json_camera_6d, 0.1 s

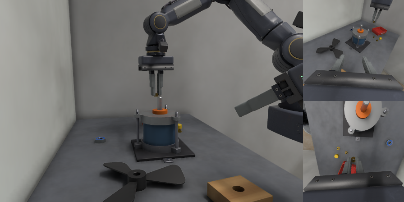R 16 -31 761, 1 99 15, -95 6 -32, 12. L 188 11 427, -64 45 63, 65 -12 75, 56. Base. Camera 235, -1 -99 -15
{"right": {"position": [0.016, -0.031, 0.761], "rotation": [0.323, 0.138, -0.936, -0.946, 0.060, -0.317], "gripper": 0.012}, "left": {"position": [0.188, 0.011, 0.427], "rotation": [-0.410, -0.887, 0.213, 0.652, -0.122, 0.748], "gripper": 0.056}, "base": [0.000, 0.000, 0.000]}

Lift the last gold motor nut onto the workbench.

{"right": {"position": [0.007, -0.017, 0.791], "rotation": [-0.063, 0.159, -0.985, -0.998, 0.004, 0.065], "gripper": 0.000}, "left": {"position": [0.188, 0.011, 0.427], "rotation": [-0.409, -0.887, 0.213, 0.652, -0.121, 0.748], "gripper": 0.056}, "base": [0.000, 0.000, 0.000]}
